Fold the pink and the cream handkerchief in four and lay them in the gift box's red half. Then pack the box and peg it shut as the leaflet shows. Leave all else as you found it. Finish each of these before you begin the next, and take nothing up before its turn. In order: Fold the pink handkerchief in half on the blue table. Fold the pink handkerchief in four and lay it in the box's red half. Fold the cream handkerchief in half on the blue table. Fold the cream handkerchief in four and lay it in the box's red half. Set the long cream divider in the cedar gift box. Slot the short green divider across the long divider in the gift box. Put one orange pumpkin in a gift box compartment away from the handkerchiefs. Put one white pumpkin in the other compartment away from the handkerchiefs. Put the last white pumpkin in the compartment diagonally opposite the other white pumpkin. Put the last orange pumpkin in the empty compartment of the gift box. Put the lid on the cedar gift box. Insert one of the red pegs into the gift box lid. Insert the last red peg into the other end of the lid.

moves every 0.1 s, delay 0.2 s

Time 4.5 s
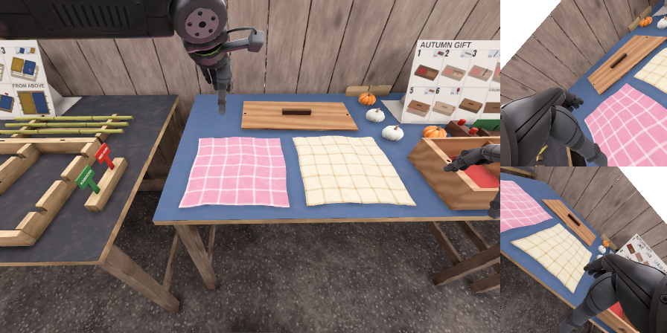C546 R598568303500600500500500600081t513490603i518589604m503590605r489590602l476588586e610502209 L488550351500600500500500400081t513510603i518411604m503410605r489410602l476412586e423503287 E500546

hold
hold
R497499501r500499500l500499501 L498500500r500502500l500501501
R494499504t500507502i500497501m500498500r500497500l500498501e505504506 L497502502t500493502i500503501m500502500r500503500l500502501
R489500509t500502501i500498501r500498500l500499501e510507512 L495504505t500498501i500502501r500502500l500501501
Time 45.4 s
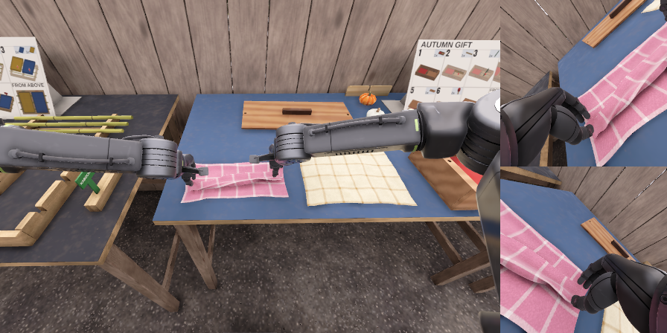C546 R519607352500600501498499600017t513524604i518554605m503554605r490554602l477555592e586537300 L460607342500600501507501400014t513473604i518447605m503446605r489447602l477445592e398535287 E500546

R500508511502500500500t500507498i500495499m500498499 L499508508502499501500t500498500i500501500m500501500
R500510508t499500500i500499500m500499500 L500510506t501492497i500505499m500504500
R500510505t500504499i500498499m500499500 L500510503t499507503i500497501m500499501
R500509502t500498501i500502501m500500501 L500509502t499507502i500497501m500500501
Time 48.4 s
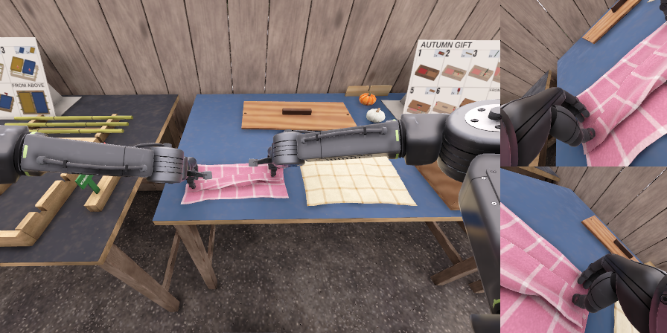C546 R519614356500600503498497600023t512522604i518558606m503558606r490558602l477560592e584542302 L460614345499600503508503400024t513478604i518442605m503442605r489442602l477440592e400538290 E500546

R501500495t500490501i500504500m500504500r500504500l500504500 L500501495t500511500i500496500m500496500r500496500l500496500
R501501495t500490500i500504500m500504500r500504500l500504500 L501501495
R501501496t500490500i500505500m500505500r500505500l500505500 L501501496t500509500i500496500m500496500r500496500l500496500
R501501496 L501501496
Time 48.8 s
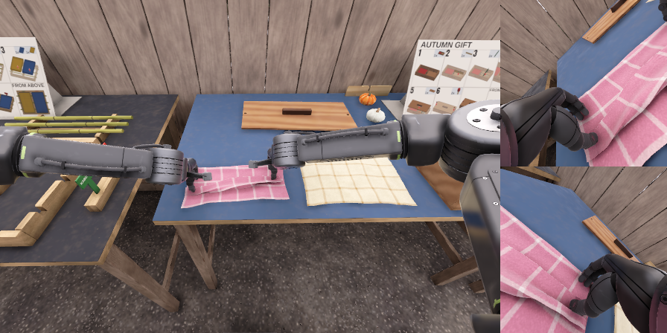C546 R519614355500600503498497600034t512514605i518561606m503561605r489562602l477564592e585542302 L460614344499600503508503400035t513486604i518439605m503439605r489438603l477437592e400538290 E500546

R501501496t501492500i500505500m500505500r500505500l500505500 L500501496t500507500i500496500m500496500r500496500l500496500
R501501495i500505500m500505500 L500501496
R501501495t501493500i500506500m500506500r500505500l500504500 L500501496t501506500i500496500m500496500r500496500l500496500
R500501495i500506500l500503500 L501501496
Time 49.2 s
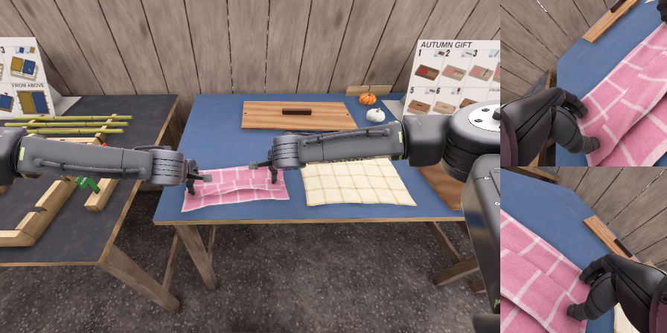C546 R519614354500600503498497600048t513506604i518566606m503567605r489568602l477570592e585542301 L460614343499600503508503400046t513492604i518434605m503434605r489434603l477432592e400538290 E500546

Rt500497500 L501501496t500503500
Rt500499499i500504499
Rt500504500i500499500m500499500r500496500l500496500 L500501498t500499500i500501500m500501500r500501500l500501500
Rt500509501i500495500m500497500r500494500l500493500 Lt500491500i500504500m500503499r500506500l500506500
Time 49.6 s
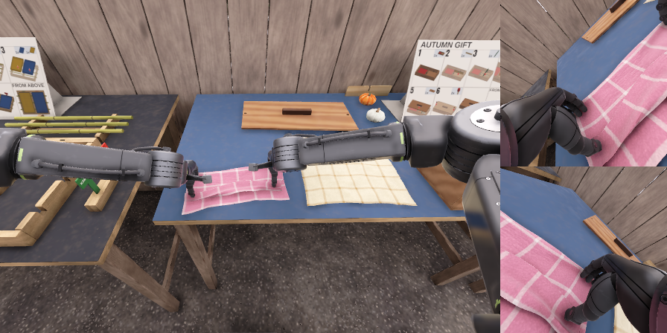C546 R519614353500600503498497600055t513503604i518571606m503571605r489571602l477573592e585542301 L460614342499600503508503400051t513494604i518431605m503432605r489431602l477429592e399538289 E500546

R501500499t501514500i500492500m500496499 Lt500485499i500507499m500504499
Rt501514500r500496500 Lt501482498i500508499m500505499r500506500l500505500
Rt501511499i500495499m500496499r500496500l500497500 Lt501489499m500504500r500505500l500504500
Rt500497500i500503500m500501501r500500499l500501500 Lt500505501i500496501m500499501r500499500l500498500
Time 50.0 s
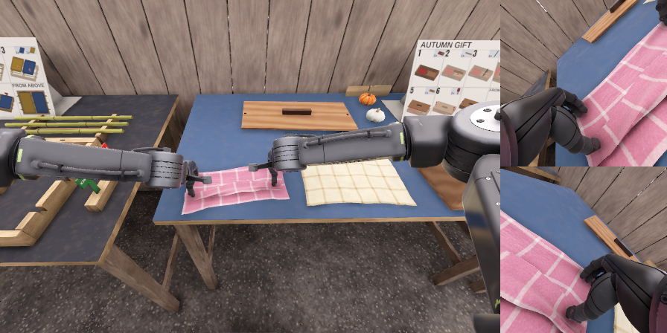C546 R519614352500600503498497600040t513513604i518564605m503567605r489565603l477566592e585542301 L460614342499600503508503400034t513483604i518438605m503435605r489437603l477435592e399539290 E500546

Rt499491500i500507500m500504501r500507500l500507500 Lt499513502i500492501m500494501r500493500l500493500
Rt499489500r500508500 Lt499515501
Rt499490500 Lt499514501
Lt500511500m500499500
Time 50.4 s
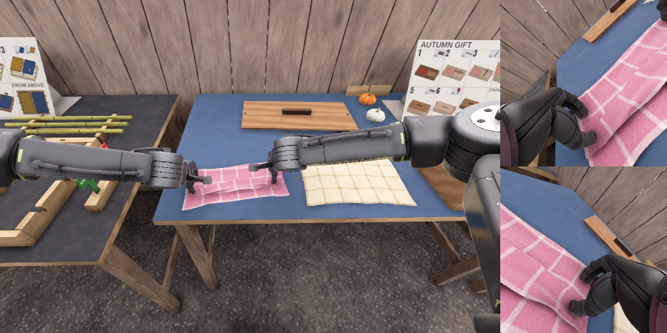C546 R519614353500600503498497600044t513512604i518568605m503569605r489568602l476570592e586542301 L460614342499600503508503400039t513484604i518434605m503433605r489434603l477432592e399538289 E500546

Rt500495500 Lt500508500
Rt500497500
Rt500499500 Lt500503500
Lt500501500
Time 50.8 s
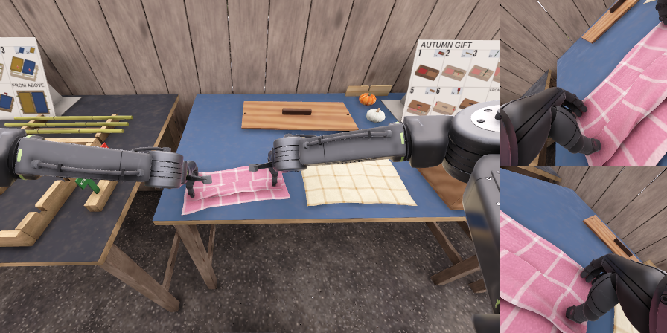C546 R519614352500600503498497600053t512504604i518570605m503570605r489571602l477573592e586542301 L460614342499600503508503400051t512495605i518432605m503431605r489432603l477429592e399538289 E500546

Rt500501500
Rt500502500 Lt500499500
Lt500498500
Rt500503500 Lt500497500
hold
R500499500t500503501 L500500500t501496500
R500498500t500504501 L500498500
R500495500501499500500 L500495500501499500500t501495500
R500493500t500501500i500499500r500497500l500497500 L500492500
R500490500501498500500t500503499i500497500m500498499r500493500l500493500 L500490501
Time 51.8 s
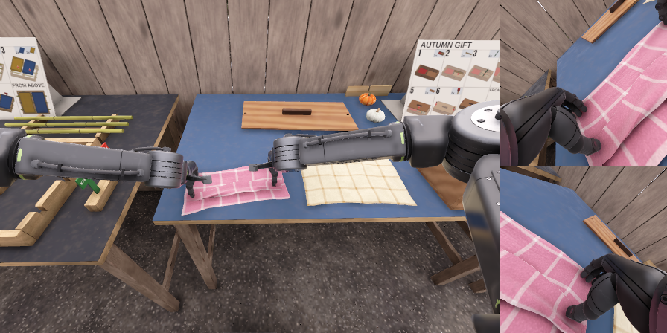C546 R519614353500600503498497600050t513508605i518570605m503570605r489571602l477573592e586542301 L460614342499600503508503400048t513492604i518432605m503431605r489432603l477429592e399538289 E500546

R500490502500498500500t500507499i500494500m500497499 L500489503t499500500
R500490504500498500500t500500499i500498500m500498500r500499500l500501499 L500490505
R500492506500498500500t500503500i500496500m500496500r500498500l500499500 L501492507500499499500t499495500i500505500m500505500r500505500l500504500
R500493508500497500500t500503500m500496500 L501494509t500495500
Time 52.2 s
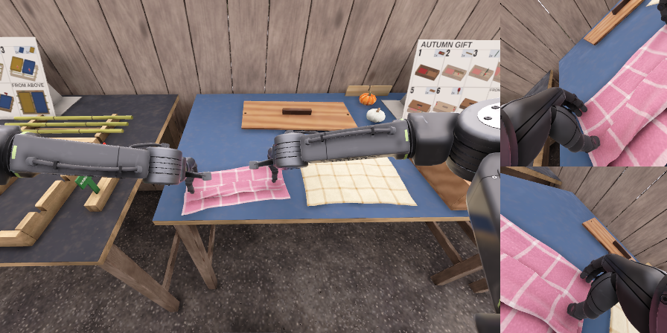C546 R519611353500600503496497600042t513513604i518566605m503568605r489565602l477566592e586541301 L460611343499600503509503400045t513489604i518432605m503431605r489432603l477429592e399537288 E500546

R500495508i500495500m500495500r500495500l500495500 L501496510i500505500m500505500r500505500l500504500
R500497509500498500500t500504500i500496500m500496500 L500498511t500496500i500505500m500505500r500505500l500504500
R500500509501498500500t500504500i500496500m500496500r500495500l500496500 L500500510500499500500t500496500i500505500m500505500r500506500l500504500
R500503509501497500500t500504500i500496500m500496500l500496500 L500503510t500496500i500505500m500505500l500504500
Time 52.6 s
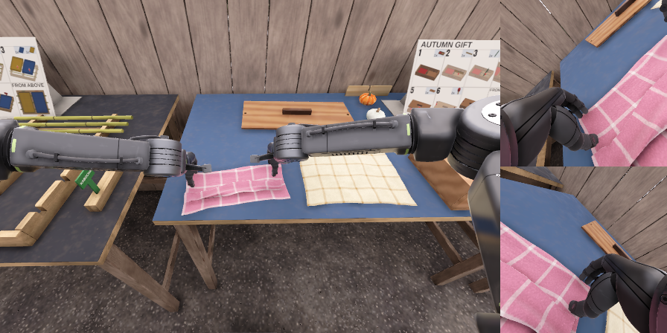C546 R519609356500600503493497600035t513515604i518562605m503564605r489562602l477564592e586540301 L460609346500600503510503401036t513485605i518437605m503436605r489437603l477434592e400536289 E500546

R500505508t500504500i500496500m500496500r500496500l500496500 L500505509t500496500i500504500m500504500r500504500l500504500
R500507506500498500500t500504500m500496500r500498500 L500507507t500498500i500502500m500501500l500504500
R500508504500498500500t500502500i500499500m500501500 L500508504501499500500t501487497i500507498m500504499e506502505
R500508501t500506499i500497500m500499500 L500508502t500498500i500502500m500501500
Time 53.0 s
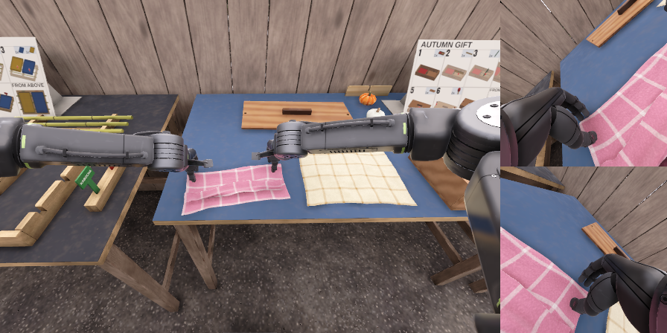C546 R519610359500600503490497599026t513519604i518558605m503559605r489558602l476560592e585541301 L460610350500600503511503401026t513480605i518443605m503442605r489443603l477439592e402537291 E500546

R500507500t500499500i500501500m500501500 L500506501t501489497i500506499m500504499
R501505500t500504499i500498500m500498500e498501501 L501504500500500500500t499504501i500497501m500499500
Rt500499500i500501500m500499500 L501503500
Rt500501500i500499500m500500501
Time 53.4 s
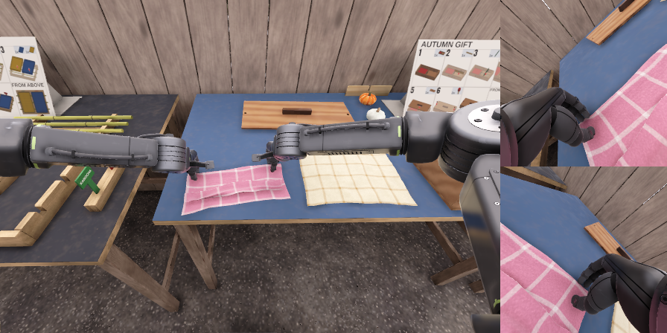C546 R519613360500600503489497599022t513523604i518556605m503558605r489557602l476559592e584543302 L460613351500600504512503401014t513472603i518447605m503445605r489443603l477441592e403538292 E500546

Rt500505499i500497499m500499500r500495500l501495500
Rt501510498i500494499m500498500
Rt500498501i500501501m500499500r500501500l500501500 Lt500501500
Ri500503501l500503500
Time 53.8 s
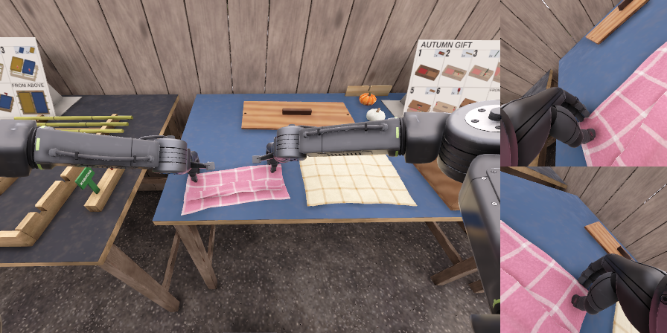C546 R519614361500600503489497599018t513525603i518554605m503557605r489555602l477557592e584543302 L460614351500600503511503401021t512477604i518444605m503443605r489443603l477441592e403538292 E500546

hold
hold
hold
R500500499
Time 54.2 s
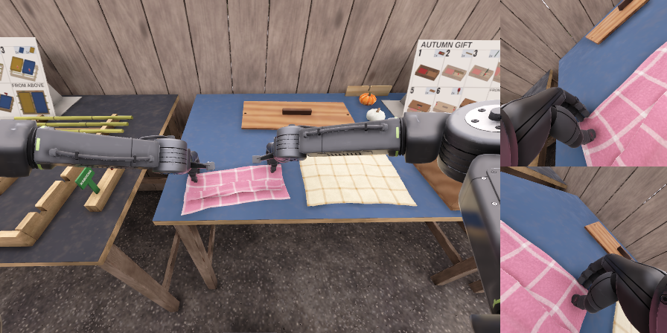C546 R519613360500600503489497599021t513522605i518556605m503556605r489557602l477558592e584543302 L460614351500600503511503401022t512478604i518444605m503443605r489443603l477441592e403538292 E500546

R500501499 L500500499
R500502499 L500501499
R500502499 L500502499
R500502499 L500503499
R500502499
L500503499
